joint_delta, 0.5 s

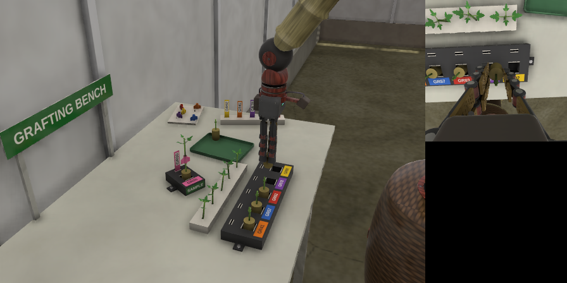R joints -7 6 32 108 -1 34 -10, 492 59 107, 1 -1 -100, 30 -95 1, 25. Torso joints 247. Base. Camera -3 902 669, 56 -68 -48, -77 -63 -1

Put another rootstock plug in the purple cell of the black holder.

R477505521515507463517498 B500500500
